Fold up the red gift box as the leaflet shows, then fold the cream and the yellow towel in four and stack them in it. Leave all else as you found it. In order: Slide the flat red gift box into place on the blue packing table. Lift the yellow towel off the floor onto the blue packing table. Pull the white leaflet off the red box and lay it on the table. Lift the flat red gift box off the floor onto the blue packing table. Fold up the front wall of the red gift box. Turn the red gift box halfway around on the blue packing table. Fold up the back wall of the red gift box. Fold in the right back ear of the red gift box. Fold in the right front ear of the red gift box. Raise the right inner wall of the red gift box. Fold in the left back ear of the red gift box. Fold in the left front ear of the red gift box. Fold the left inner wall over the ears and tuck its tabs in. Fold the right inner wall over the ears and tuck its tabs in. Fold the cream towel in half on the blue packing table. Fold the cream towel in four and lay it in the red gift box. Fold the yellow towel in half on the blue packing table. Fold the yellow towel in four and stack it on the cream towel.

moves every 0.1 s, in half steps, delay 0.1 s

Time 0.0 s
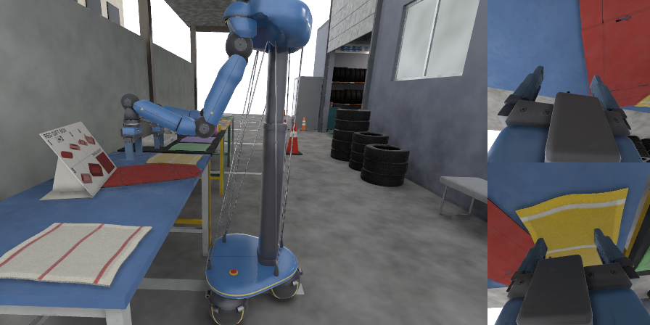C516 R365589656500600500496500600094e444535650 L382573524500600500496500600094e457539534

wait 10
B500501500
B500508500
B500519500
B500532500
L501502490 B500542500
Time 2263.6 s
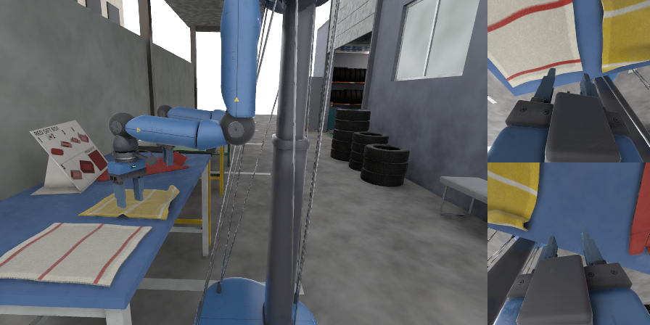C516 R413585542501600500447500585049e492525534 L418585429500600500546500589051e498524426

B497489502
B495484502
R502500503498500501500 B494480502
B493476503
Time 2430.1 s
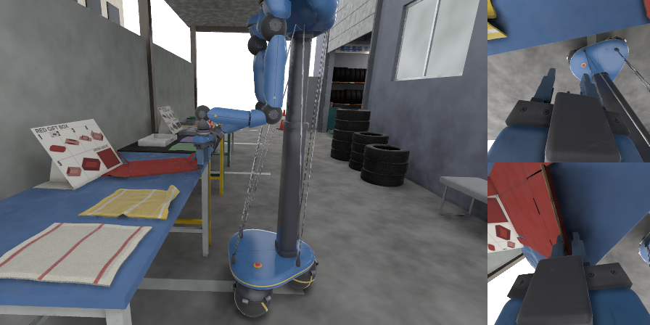C516 R424606634439574472568567531017e528524665 L453585551500600500536500593051e533524556

hold
hold
hold
R500500500500500500483
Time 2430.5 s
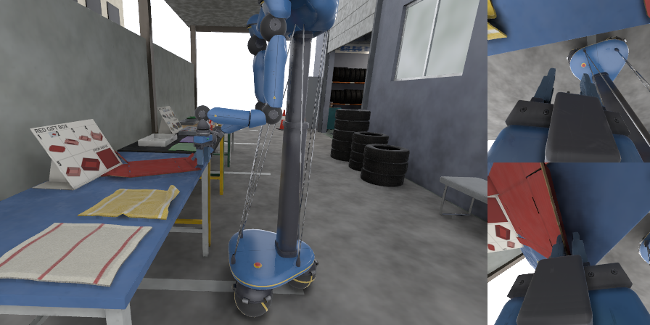C516 R424606634439574472568567531017e528524666 L453585551500600500536500593051e533524556

hold
hold
hold
hold
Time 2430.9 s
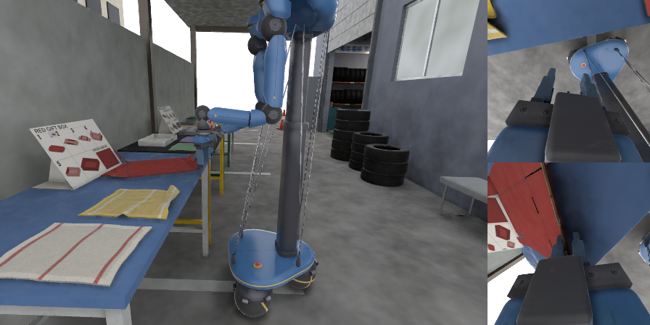C516 R424606634439574472568567531010e528524665 L453585551500600500536500593051e533524556

hold
hold
hold
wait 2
R503502501507500481500
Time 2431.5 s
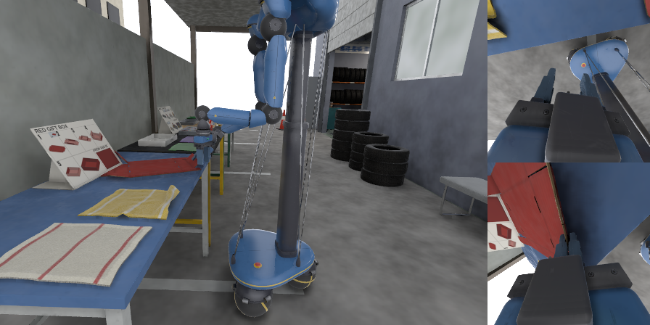C516 R424605634438574472567568531006e528524666 L453585551500600500536500593051e533524556

R500498500515500467500
R500496500518502460500
R499496498518502460500
R497494499518502460500
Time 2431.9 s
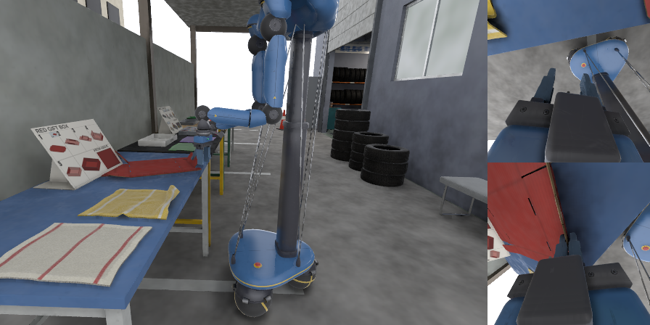C516 R423603633460590482581544538006e520524664 L453585551500600500536500593051e533524556

R497494499518502460500
R497494499516502462500
R497494499515502464500
R497494499509502477500
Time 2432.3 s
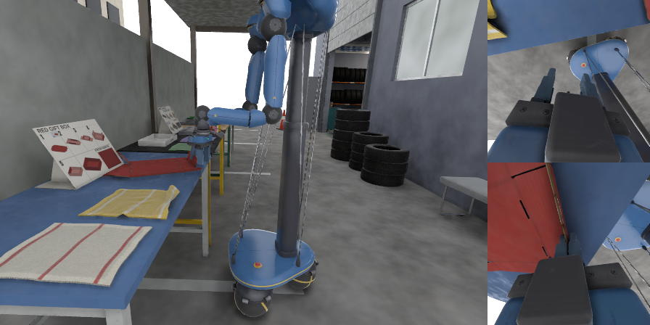C516 R422602633487599495590514542006e504524659 L453585551500600499536500593051e533524556

hold
hold
hold
hold
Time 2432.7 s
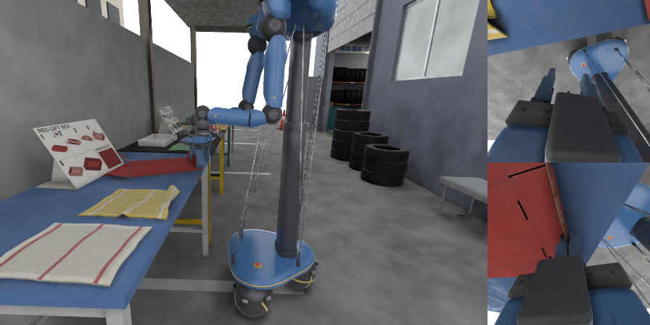C516 R422602633490599496590511542006e502523658 L453585551500600500536500593051e533524556

R483412492
R466324484
R439286470
R407278455
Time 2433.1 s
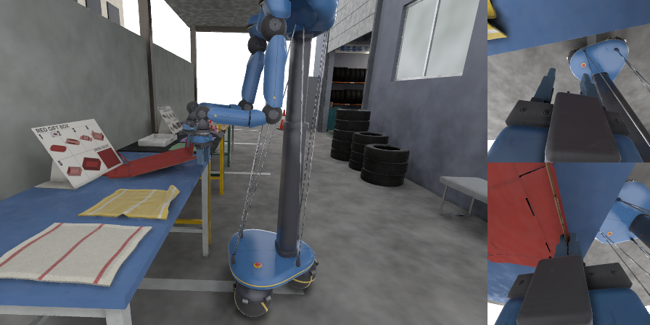C516 R415571630490599496590511542006e497522657 L453585551500600499536500593051e533524556

R439374470
R530558514
R582686540
R574714538
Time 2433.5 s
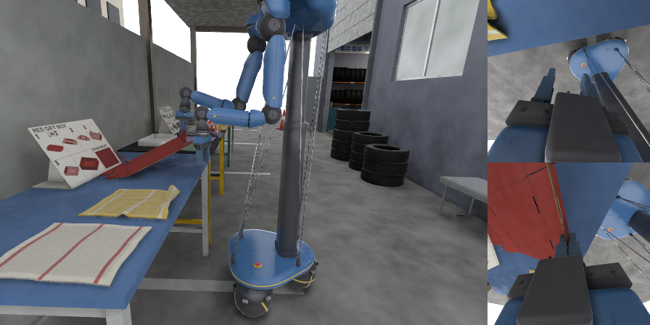C516 R416575630491600496590510541006e498523657 L452585550500600500536500593051e533525556

R546672523
R507512503
R470356483
R430286464
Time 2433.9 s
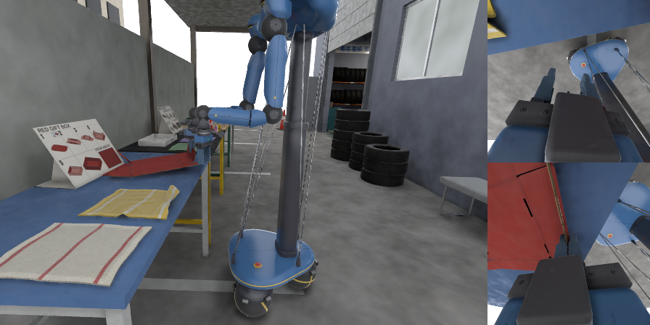C516 R419581632490599496590511541006e501523658 L453585551500600499536501593051e533524556

R402280451
R456406478
R549592526
R587698544
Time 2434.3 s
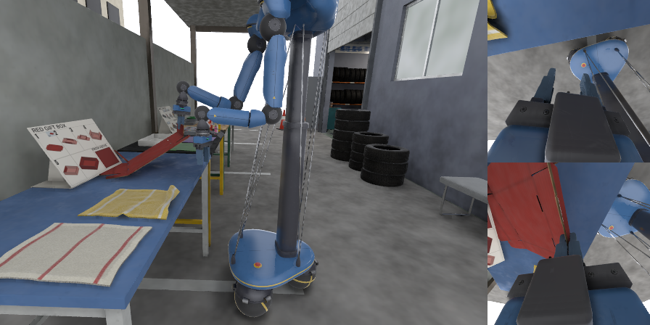C516 R409560627491599496591510541006e486519653 L453585550500600500536500593051e533524556

R569714534
R540646518
R499478498
R461336480
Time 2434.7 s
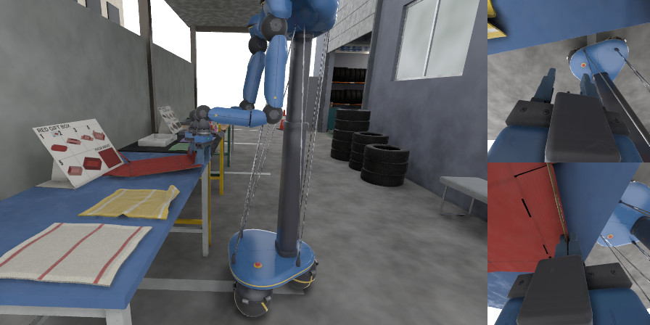C516 R422594633490599496590511541006e503523659 L454584551500600499536501593051e533524556

R423282461
R406294453
R475442487
R564622530
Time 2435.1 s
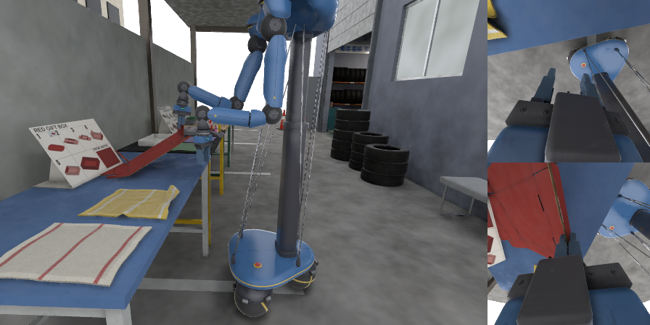C516 R408557626491599496591510541006e487519653 L453585550500600500536500593051e533524556

R587708544
R564714533
R531616516
R491440494
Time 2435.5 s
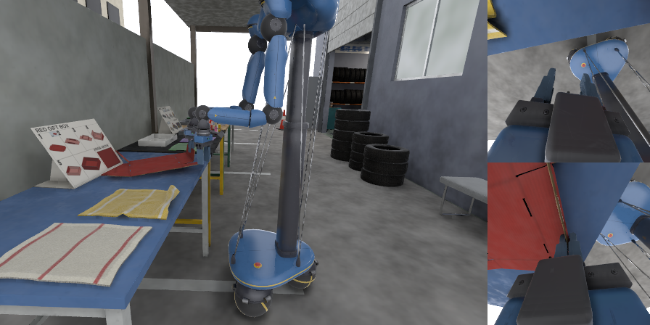C516 R422595633490599496590511541006e503524659 L454584551500600499536501593051e533524556

R453318475
R418280460
R414316457
R492478495
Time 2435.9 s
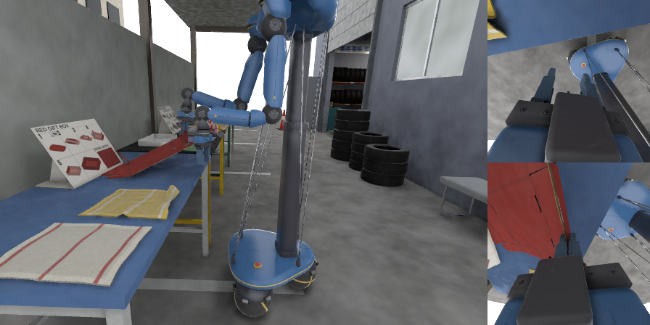C516 R407555626490599496591511541006e486519653 L453585550500600500536500593051e533524556

R572644535
R584714544
R560708531
R524584511
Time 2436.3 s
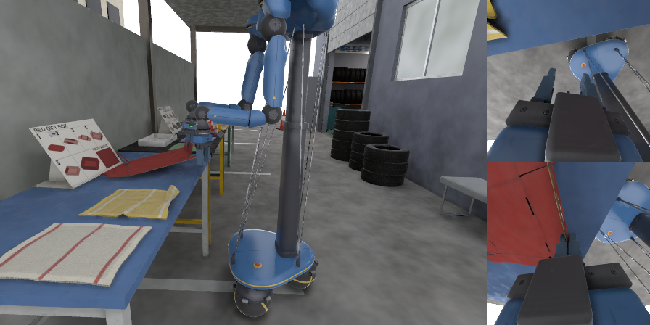C516 R421592633490599496590511541006e502523658 L453584551500600499536501593051e533524556

R485410491
R444304472
R410278455
R424342463
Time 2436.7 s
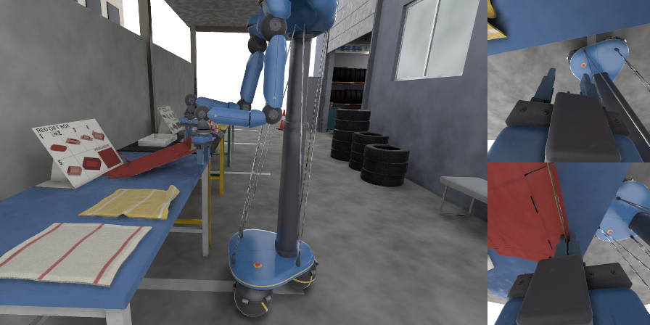C516 R411561628490599496590511541006e491521655 L453585551500600500536500593051e533524556

R512516504
R580668540
R582720543
R552690526
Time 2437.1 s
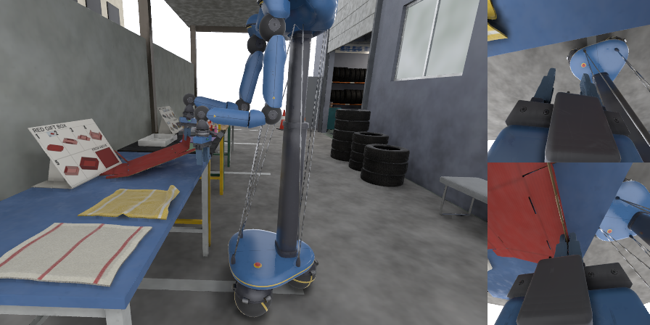C516 R419584632490599496590511541006e501523658 L453585551500600500536500593051e533525556

R512538504
R474370486
R434288466
R402276451
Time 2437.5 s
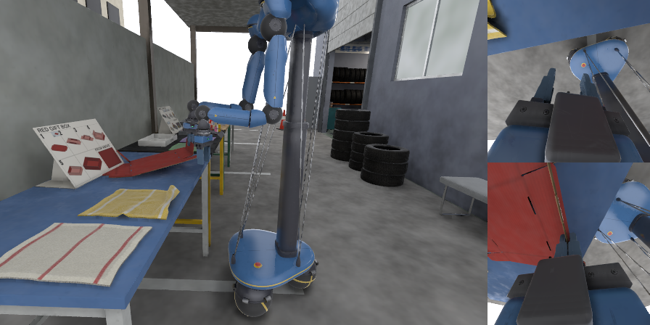C516 R418576631490599496590511541006e502523658 L453585551500600499536500593051e533524556

R447388472
R541572519
R586694543
R571718538
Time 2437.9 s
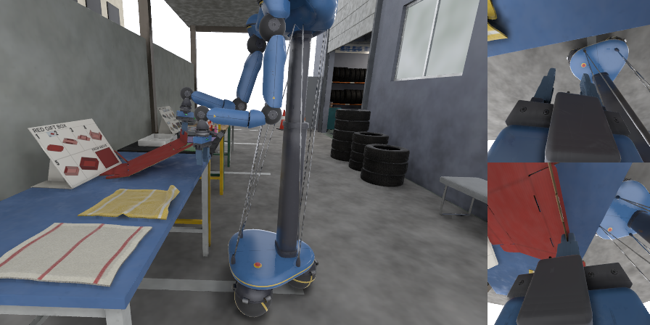C516 R417576630491599496591510541001e499523657 L453585550500600500536500593051e533525556

R542652521
R499482498
R461338480
R423280461
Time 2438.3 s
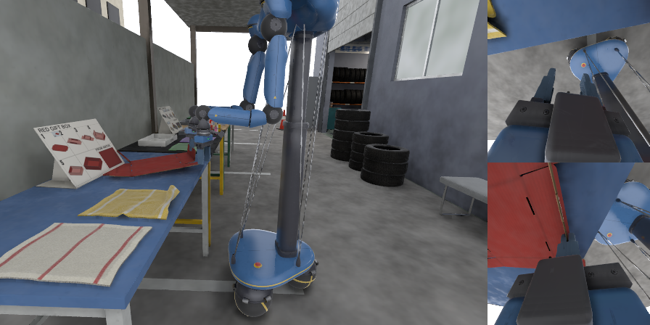C516 R418577632490599496590511541002e500523658 L453585551500600499536500593051e533524556

R406294453
R473442487
R560620531
R587710544
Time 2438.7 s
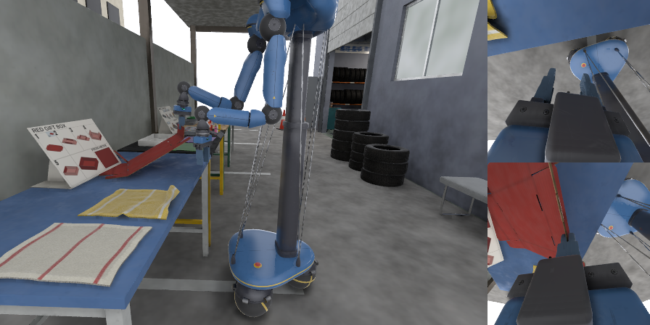C516 R413567629491599496591510541002e495522656 L452585550501600500536500593051e533525556

R567720535
R530604514
R489422493
R444304472
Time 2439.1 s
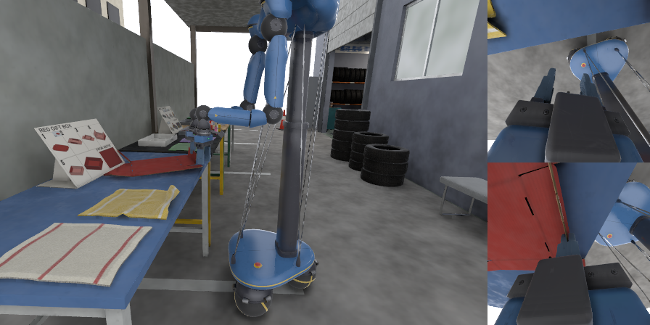C516 R421585633490599496590511541002e502523659 L453585551500600499536501593051e533524556

R410274455
R424342463
R511518507
R580668540
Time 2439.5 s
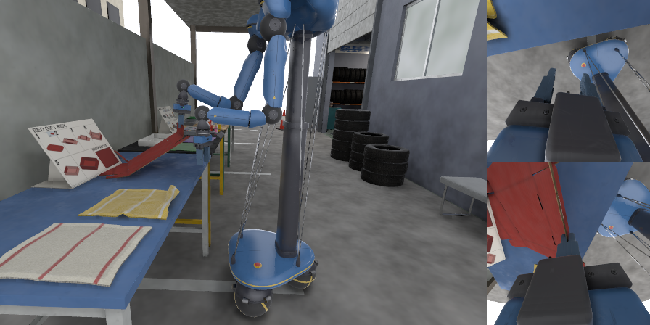C516 R410560627491599496591510541002e490520654 L453585550500600500536500593051e533524556

R583720542
R559708529
R531630516
R509546504
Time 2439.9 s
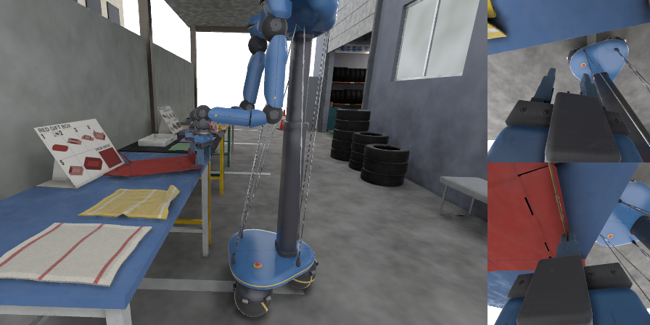C516 R424599634489599496590511541002e504524659 L454584551500600499536501593051e533524556

hold
hold
hold
hold
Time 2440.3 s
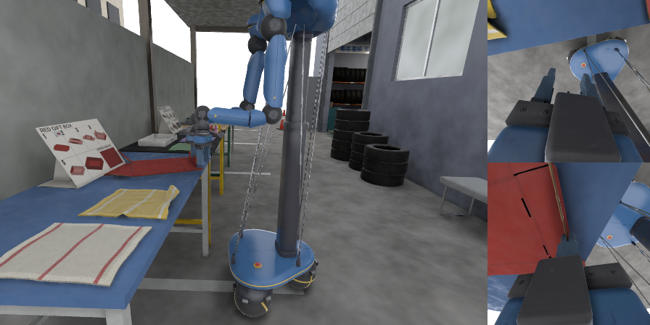C516 R423599634490599496590511541002e504524659 L453585551500600500536500593051e533524556

hold
hold
hold
hold
hold
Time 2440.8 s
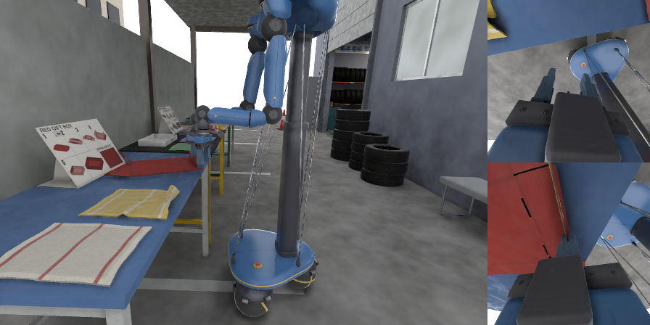C516 R423599634490599496590511541002e504524659 L453585551500600499536500593051e533524556

hold
hold
hold
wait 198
L504496488500496500500
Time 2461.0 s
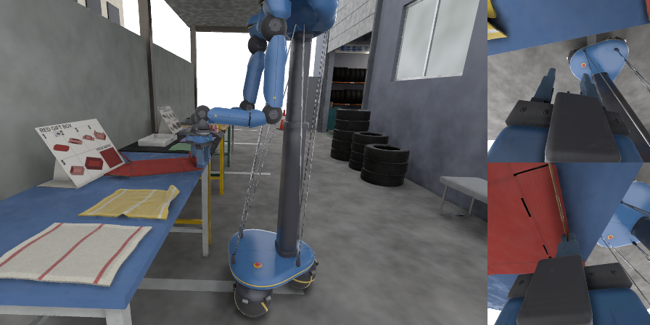C516 R423600634489599496590511541002e504524659 L453585551500600500536500593051e533524556

R503504501 L508492476500492500500
L513490461500488500500
L517486449500484500500
R503502501 L525482435500480500500
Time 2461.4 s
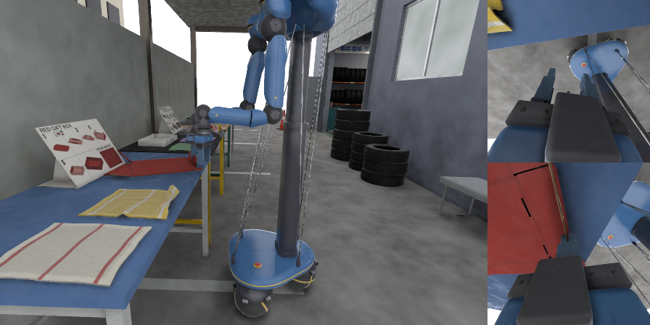C516 R423600634489599496590511541002e504524659 L455583544500600500529500596051e535524557

L528478425500478500500
R501500502 L528478421500476500500
R501498502 L529478418499476498500
R500498500 L530478420499476498500
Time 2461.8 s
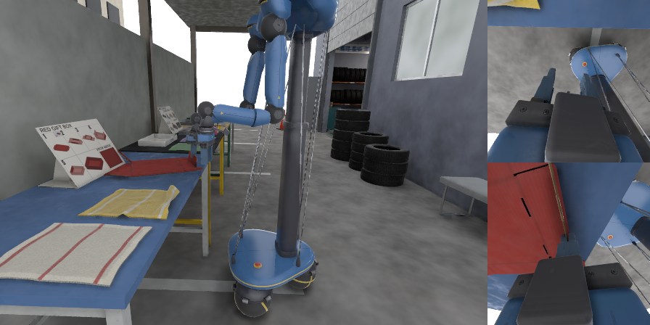C516 R423599634490599496590511541002e504524659 L461578527500600500512500599051e535524558

R500498500 L528476421498476501500
R500498500 L527476419497474499500
R500498500 L529478418499474498500
R500498500 L529478418500476500500
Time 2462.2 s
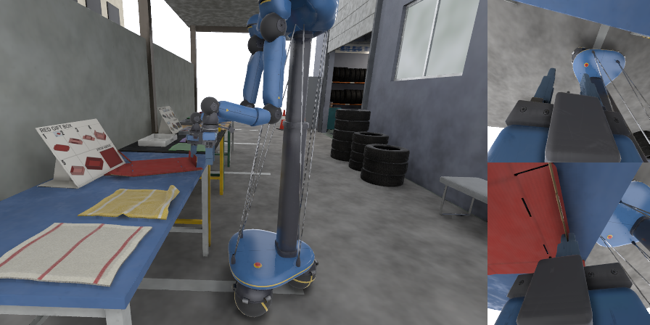C516 R423599634490599496590511541002e504524659 L468573510500600500493500600051e530525557

R500496500 L529476418500476500500
L529476418499476498500
R500498500 L528478421499476498500
R501498502 L525480432499478498500
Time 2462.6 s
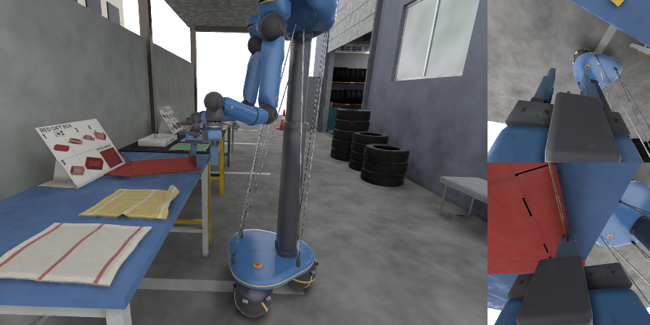C516 R423598634490599496590511541002e504524659 L474568492500600500475500597051e524524550

R501498502 L521484444499482498500
L515488457498486501500
R500498500 L510490470498492501500
L505494485499496498500
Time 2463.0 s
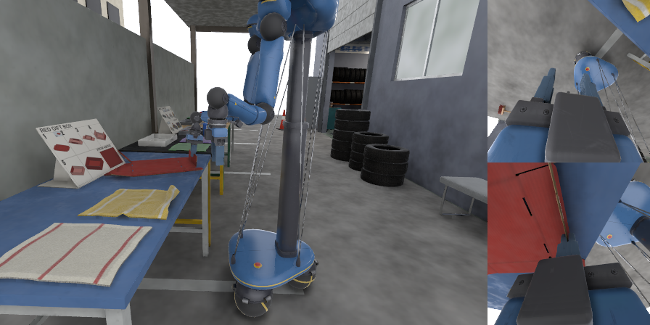C516 R423598634490599496590511541002e504524659 L478565480499600500463500593051e522524545

hold
L500500500
R501500502502500499500
hold
hold
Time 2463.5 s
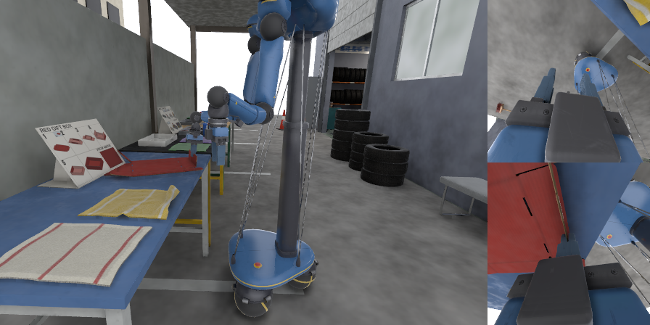C516 R423598634490599496590510541002e504524659 L478565479500600500462500592051e521523544

R502500499
B501500499
R506500498 B503500499
R509500499 B505500498
R512500500 B507501498
